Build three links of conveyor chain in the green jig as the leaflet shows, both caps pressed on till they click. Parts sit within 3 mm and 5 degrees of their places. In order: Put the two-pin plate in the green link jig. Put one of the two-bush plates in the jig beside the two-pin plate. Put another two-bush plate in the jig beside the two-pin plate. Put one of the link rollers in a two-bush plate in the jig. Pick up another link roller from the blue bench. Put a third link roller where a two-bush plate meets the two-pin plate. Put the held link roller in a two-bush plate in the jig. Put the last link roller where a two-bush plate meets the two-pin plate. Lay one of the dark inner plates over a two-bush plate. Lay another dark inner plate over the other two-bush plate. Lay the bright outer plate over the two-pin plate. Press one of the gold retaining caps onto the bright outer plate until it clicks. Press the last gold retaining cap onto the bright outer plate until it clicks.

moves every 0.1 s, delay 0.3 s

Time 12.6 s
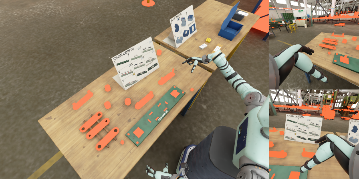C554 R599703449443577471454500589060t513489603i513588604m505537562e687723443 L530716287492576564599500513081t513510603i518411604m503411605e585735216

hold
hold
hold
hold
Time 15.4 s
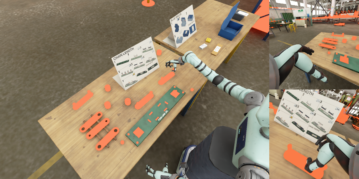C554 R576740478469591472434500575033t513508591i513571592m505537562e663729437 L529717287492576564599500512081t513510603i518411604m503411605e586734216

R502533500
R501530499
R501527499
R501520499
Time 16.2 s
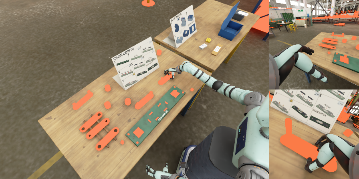C554 R576766478468591472433500575033t513508591i513571592m505537562e666739432 L529716287492576564599500512081t513510603i518411604m503411605e586734216

hold
Rt499503499i500497499
Rt499505499i500495499
Ri500495500
Rt499504500i500497500
Rt500511498i502488497m500500498
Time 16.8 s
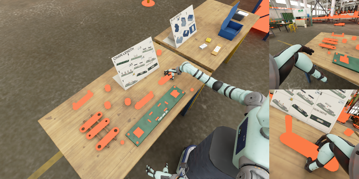C554 R577767478469591472434500575031t514509591i513569591m505537562e666740432 L529717287492576564599500512081t513510603i518411604m503411605e586734216

Rt501520495i503481493m500500497
Rt501522494i503479492
Rt501523493i503478492m500500497
hold
Rm500500497
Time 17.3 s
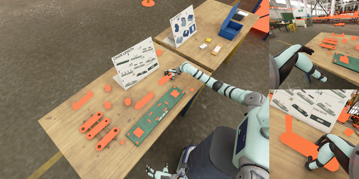C554 R577767478468591472434500575027t514512591i514567591m505537561e666740431 L529716287492576564599500512081t513510603i518411604m503411605e586734216

Ri504477491
R501500501
R500498500m500500498
R500497500
R501496500
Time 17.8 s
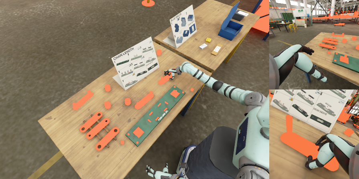C554 R577767478469591472433500574027t514513591i513568591m505537556e666740432 L529716287492576564599500512081t513510603i518411604m503411605e586734216

R501494500m500500498
R501492500
R501489499
R502486499
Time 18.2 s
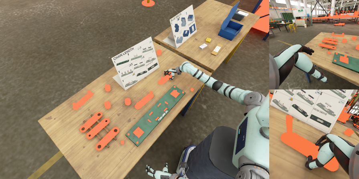C554 R576766478469591472433500575027t514513592i513568591m505537555e666739432 L529717287492576564599500512081t513510603i518411604m503411605e586734216

R502484499
R501482499
R501479499
R501479499
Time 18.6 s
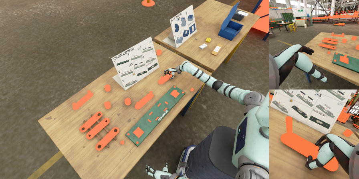C554 R577764478469591472434500575026t514513592i513568592m505537553e666739432 L529716288492576564599500512081t513510603i518411604m503411605e586734216

R501485500
hold
R501497499500500501500
hold
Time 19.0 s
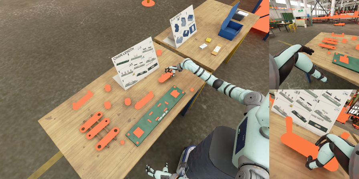C554 R577757478469591472434500575026t514513592i513568592m505537553e666736434 L529716287492576564599500512081t513510603i518411604m503411605e586734216

hold
R501487497
R500478492
R496478480
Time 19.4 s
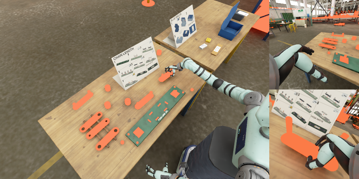C554 R576756478468591472434500575026t514513592i513568592m505537553e666736434 L529716287492576564599500512081t513510603i518411604m503411605e586734216

R492483468500499500500e494506495
R488490458500498500500e493510491
R486495451499498500500
R485497449499498500500
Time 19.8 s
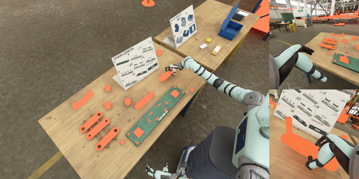C554 R575750474468591472434500575026t513513592i513568592m505537553e666735434 L529716288492576564599500512081t513510603i518411604m503411605e586734216

R486497449499498500500
R486497449499498501500
R485497449499497501500
R486497449
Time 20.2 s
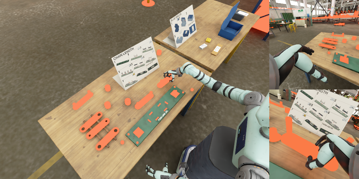C554 R569749454469591472432500573026t513513592i513568592m505537553e664740430 L529717287492576564599500512081t513510603i518411604m503411605e586734216

R486497450500498500500
R486497450500498500500
R486497450499498500500
R486497450499497500500
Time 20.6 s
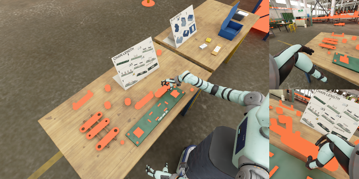C554 R561749429470591470430500571026t513513592i513568592m505537553e656745423 L529717287492576564599500512081t513510603i518411604m503411605e586734216

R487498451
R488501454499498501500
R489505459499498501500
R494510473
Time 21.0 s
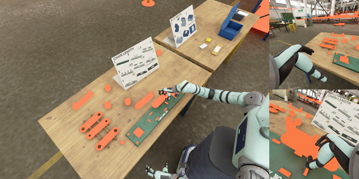C554 R555749409471591469428500569026t513513592i513568592m505537553e649746417 L529717287492576564599500512081t513510603i518411604m503411605e586734216

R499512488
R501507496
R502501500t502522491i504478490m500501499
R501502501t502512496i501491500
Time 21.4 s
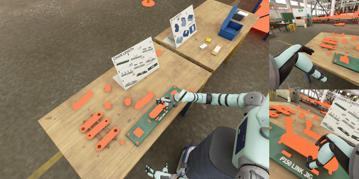C554 R549754391472591468426500568026t513513592i513568592m505537553e644749408 L529717287492576564599500512081t513510603i518411604m503411605e586734216

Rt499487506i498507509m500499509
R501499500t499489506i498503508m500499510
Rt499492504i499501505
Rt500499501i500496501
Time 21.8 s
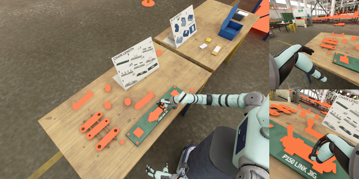C554 R549755391471590468426500568000t515535585i517546584m505538552e644750408 L529716287492576564599500512081t513510603i518411604m503411605e586734216

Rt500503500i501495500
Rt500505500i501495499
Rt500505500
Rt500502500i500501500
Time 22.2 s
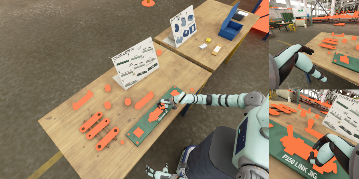C554 R549756391471590468426500568004t515526590i515548592m505537562e644750407 L529717287492576564599500512081t513510603i518411604m503411605e586734216

Rt500495500i498511500
Rt499488500i497517500
Rt498484501i497519500
Rt498484501i498517500
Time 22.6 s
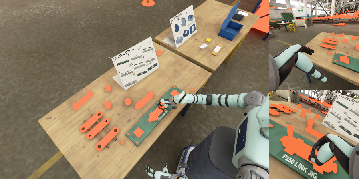C554 R549756391471590468426500568000t515530591i516544591m505537562e644750408 L529717287492576564599500512081t513510603i518411604m503411605e586734216

Rt499489501
hold
hold
Ri500501501
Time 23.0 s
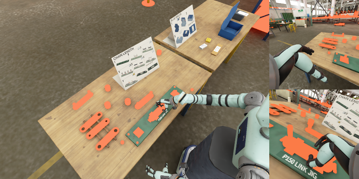C554 R549756391471590468426500568023t513515591i513565592m505537562e644750408 L529717287492576564599500512081t513510603i518411604m503411605e586734216

R501491501
R501481501
R501470500
R502463499
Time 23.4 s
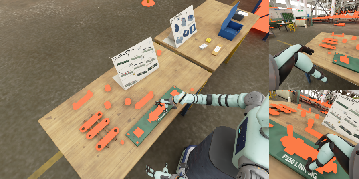C554 R549754391471590468426500568032t513509592i513570592m505537562e643749408 L529717287492576564599500512081t513510603i518411604m503411605e586734216

R499463502
R495467507
R486479516499501501500
R476491527498502503500
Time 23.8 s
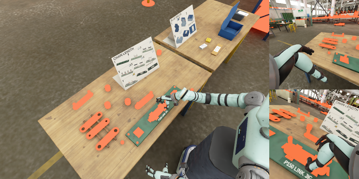C554 R549740391471590468426500568032t513509592i513570592m505537562e638744408 L529717287492576564599500512081t513510603i518411604m503411605e586734216

R470499535497503503500
R467502539497503503500
R466505539498503504500
R468508537498503504500
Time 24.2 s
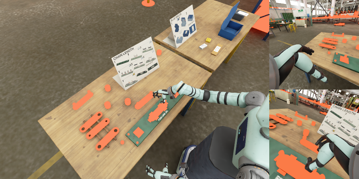C554 R541735400469589466428501569032t513509592i513570592m505537562e634738409 L529717287492576564599500512081t513510603i518411604m503411605e586734216

R478512527499502503500
R489516515500501503500
R497512506
R501505503
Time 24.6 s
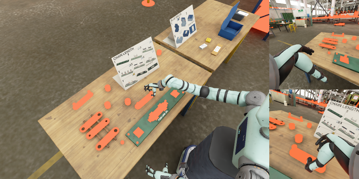C554 R526738416465586464430502571032t513509592i513570592m505537562e628728411 L529717287492576564599500512081t513510603i518411604m503411605e586734216

hold
hold
R501509499500501500500
R501520499
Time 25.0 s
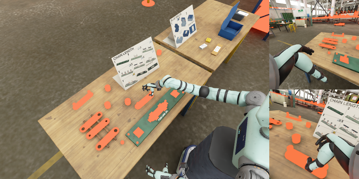C554 R524743418463586464430500572032t513509592i513570592m505537562e628728411 L529717287492576564599500512081t513510603i518411604m503411605e586734216

R502528499500501500500
R502534500
R502535501
R502531500
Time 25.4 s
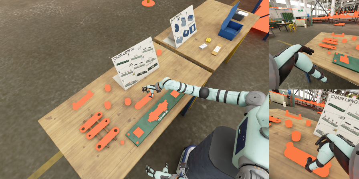C554 R523749418463586464431500572032t513509592i513570592m505537562e628730410 L529717287492576564599500512081t513510603i518411604m503411605e586734216

R502523500
R502515500
R502507500
hold
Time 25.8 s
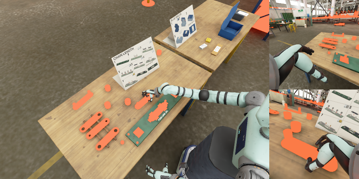C554 R524764418463586465431500573032t513509592i513570592m505537562e630735408 L529717287492576564599500512081t513510603i518411604m503411605e586734216

Rt500499500
hold
Rt500502499i500497499
Rt500504499i500495499
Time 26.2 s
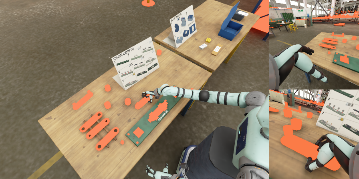C554 R523766417463586465431500572032t513509592i513571592m505537562e630735407 L529717287492576564599500512081t513510603i518411604m503411605e586734216

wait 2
Rt500509499i501490498m500500498
Rt500516497i502484495m500500497
Rt501518496i503482494
Ri503482494m500500497
Rt501518495
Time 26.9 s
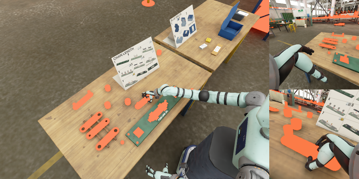C554 R523767417463586465431500572028t514512591i513567591m505537561e630735407 L529717287492576564599500512081t513510603i518411604m503411605e586734216

Rm500500497
hold
R502501502
R502499502m500500498
R502498502
R502496501
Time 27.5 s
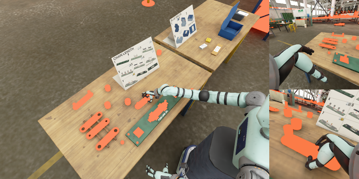C554 R524767417464586465431500572027t514513591i513568591m505537556e630735407 L529717287492576564599500512081t513510603i518411604m503411605e586734216

R502495501m500500498
R502493501
R502490500
R502487499
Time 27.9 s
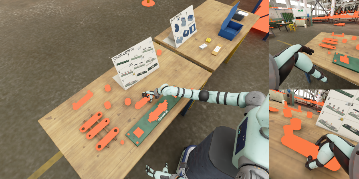C554 R524766418464586465431500573027t514513592i513568591m505537555e630736407 L529717287492576564599500512081t513510603i518411604m503411605e586734216

R502484500
R502481500e498492505
R502479500
R502480500
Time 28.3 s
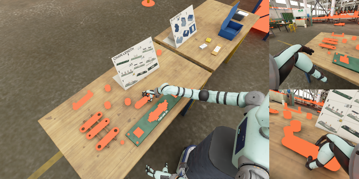C554 R524763418463586465431500573027t513513592i513568592m505537553e630735407 L529717287492576564599500512081t513510603i518411604m503411605e586734216

R502486500
hold
hold
R502497501500500501500
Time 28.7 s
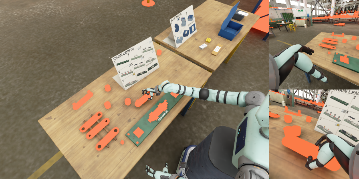C554 R524756418463586465431500573027t513513592i513568592m505537553e630733409 L529717287492576564599500512081t513510603i518411604m503411605e586734216

hold
hold
hold
hold
R503496500
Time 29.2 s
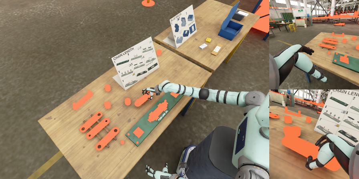C554 R524756418463586465431500573027t513513592i513568592m505537553e630733409 L529717287492576564599500512081t513510603i518411604m503411605e586734216

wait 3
R510492503498500501500
R518486506497500501500
R527479509496501502500
R534474511495501503500
R539472509496500502500
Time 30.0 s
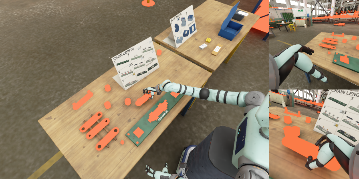C554 R527754419462585463432501573027t513513592i513568592m505537553e633735412 L529717287492576564599500512081t513510603i518411604m503411605e586734216

R543472507497499501500
R545474504498498501500
R546476500499497500500
R546479495501496499500
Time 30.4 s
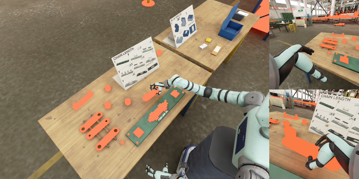C554 R541744422459582460432502574027t513513592i513568592m505537553e641739417 L529716287492576564599500512081t513510603i518411604m503411605e586734216

R546483492502495498500
R543489491502495498500
R537496492503496498500
R525504494502497498500
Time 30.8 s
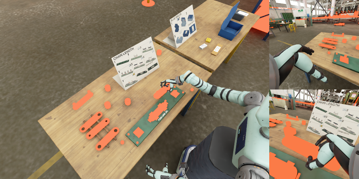C554 R563735421461582459429501570026t513513592i513568592m505537553e657743425 L529717287492576564599500512081t513510603i518411604m503411605e586734216

R513509497
R506507499
hold
hold
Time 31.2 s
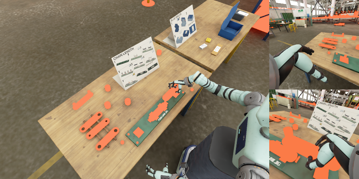C554 R574737419464584460426500568027t513513592i513568592m505537553e666746427 L529716287492576564599500512081t513510603i518411604m503411605e586734216

hold
R501497499499500500500
R501499499499500499500
R501503499
R501507500
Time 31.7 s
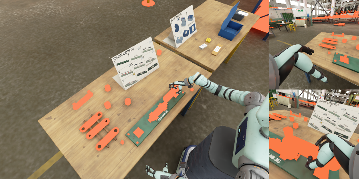C554 R574738419465585460426501567027t513513592i513568592m505537553e667746427 L529717287492576564599500512081t513510603i518411604m503411605e586734216

R502505500
hold
hold
hold
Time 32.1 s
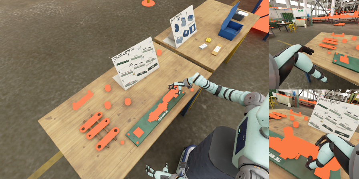C554 R574741418466585459426502567027t513513592i513568592m505537553e667747426 L529717287492576564599500512081t513510603i518411604m503411605e586734216

hold
hold
R501496500
hold
R501497499
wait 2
R502497501
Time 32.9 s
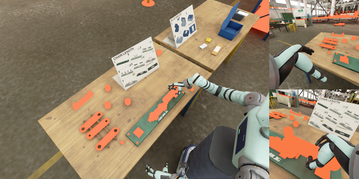C554 R574742418466585459426502567027t513513592i513568592m505537553e668747426 L529717287492576564599500512081t513510603i518411604m503411605e586734216

R502498501499500501500
R502500500
R502502500
R501504500
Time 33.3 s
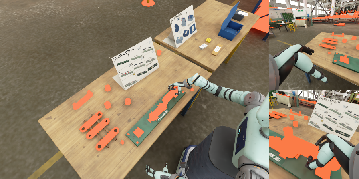C554 R574742418465584459426502567027t513513592i513568592m505537553e668748426 L529717287492576564599500512081t513510603i518411604m503411605e586734216

R501506500
R502507500
R502507499t503517493i503481494m500501499
R502504499
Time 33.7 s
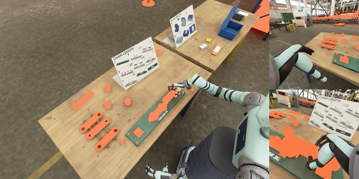C554 R574745418465584459426503567027t513513592i513568592m505537553e669749424 L529717287492576564599500512081t513510603i518411604m503411605e586734216

hold
hold
R501496500500501500500
hold
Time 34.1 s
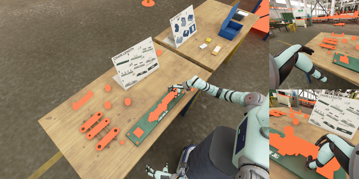C554 R574748418465584459426502567027t514514592i513568592m505538552e670751423 L529716287492576564599500512081t513510603i518411604m503411605e586734216

hold
R501497500501499501500
R501498500502499501500
R501498500502500501500
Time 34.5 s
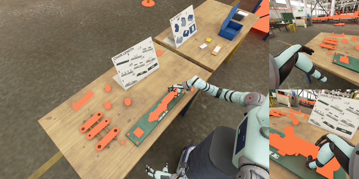C554 R574748418465584459426503568027t514514592i513568592m505538552e670751423 L529717287492576564599500512081t513510603i518411604m503411605e586734216

hold
R502500500
R502503500
R501505500
